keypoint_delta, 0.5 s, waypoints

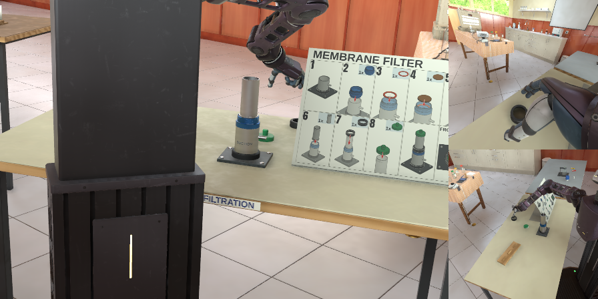R 194 413 1821, -5 84 53, 99 -3 14, 72, tips 13 -3 105, 20 82 106, 6 82 106, -9 33 56, -18 33 50. Base. Camera 1342, 2 32 95, 100 -5 0

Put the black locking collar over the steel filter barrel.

R542578512509492523520498494t500500500i500500500m500500500r500500499l500500500 B500500500
